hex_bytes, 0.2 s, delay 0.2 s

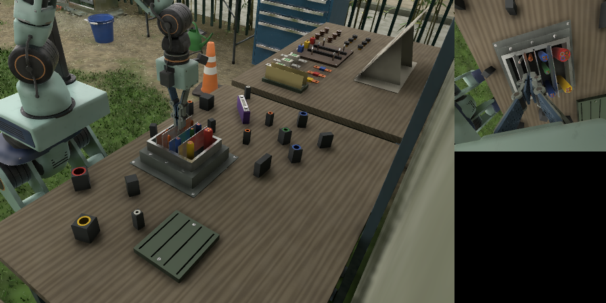R -109 535 845, 0 100 0, 83 0 -56, 1. Base. Camera 660, 3 60 80, 100 -5 0

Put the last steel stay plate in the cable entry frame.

8017FE840800800800FFF800800800
